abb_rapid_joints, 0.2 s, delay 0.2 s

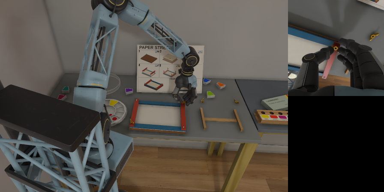R joints -18 44 -52 112 48 49 -4, 628 -216 70, 1 1 -100, 55 -84 0, 11, tips 0 -18 176, 30 16 178, 0 16 178, -30 16 178. Torso joints 447. Base. Camera -348 -398 864, 72 31 -62, 40 -92 0
MoveAbsJ [-18.5,43.7,-52.4,112.1,48.0,48.5,-3.9], vmax, fine, tool0;
g_MoveTo 11.3;
Set_thumb [0.0,-18.4,175.7];
Set_index [30.3,16.4,178.0];
Set_middle [0.0,16.2,177.8];
Set_ring [-30.3,16.2,178.1];
Set_torso [447.2];
Set_base [0.0,0.0,0.0];

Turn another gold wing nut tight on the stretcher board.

MoveAbsJ [-23.4,49.0,-60.7,112.2,55.5,53.9,35.2], vmax, fine, tool0;
g_MoveTo 9.9;
Set_thumb [0.0,-18.6,176.1];
Set_index [30.3,16.5,178.0];
Set_middle [0.0,15.0,177.4];
Set_ring [-30.3,16.3,178.0];
Set_base [0.1,0.0,0.0];
